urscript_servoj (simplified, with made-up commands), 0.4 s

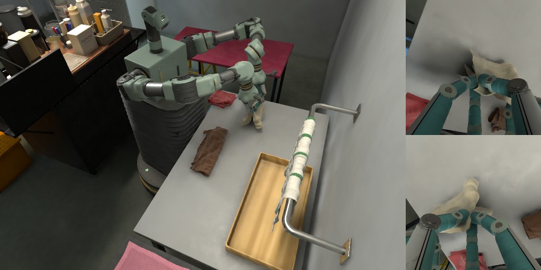R joints 111 4 -102 83 -100 84 10, 528 87 904, 17 16 -97, -71 -66 -24, 4, tips 0 -16 145, 2 -1 146, -12 4 146. L joints 108 44 -95 111 -117 100 17, 507 190 905, 22 -7 -97, 92 -31 24, 4, tips 0 17 145, 3 2 147, -9 -2 147. Torso joints 210. Base. Camera 935 -808 1769, -43 53 -73, 81 59 -4
right: servoj([1.9405, 0.0718, -1.7870, 1.4515, -1.7420, 1.4682, 0.1750])
right: rq_move(247)
right: set_thumb([0.000, -0.016, 0.145])
right: set_index([0.002, -0.001, 0.146])
right: set_middle([-0.012, 0.004, 0.146])
left: servoj([1.8817, 0.7686, -1.6628, 1.9334, -2.0373, 1.7440, 0.3042])
left: rq_move(248)
left: set_thumb([0.000, 0.017, 0.145])
left: set_index([0.003, 0.002, 0.147])
left: set_middle([-0.009, -0.002, 0.147])
set_torso([0.210])
set_base([0.000, 0.000, 0.0000])

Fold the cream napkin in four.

right: servoj([1.9781, 0.2110, -1.8066, 1.7613, -1.9250, 1.3580, 0.4304])
right: rq_move(252)
right: set_thumb([0.000, -0.008, 0.142])
right: set_index([-0.013, -0.007, 0.136])
right: set_middle([0.003, -0.002, 0.138])
left: servoj([1.8854, 0.7124, -1.6579, 2.1199, -2.2163, 1.7288, 0.5579])
left: rq_move(244)
left: set_thumb([0.000, 0.008, 0.142])
left: set_index([-0.014, 0.008, 0.136])
left: set_middle([0.007, 0.004, 0.137])
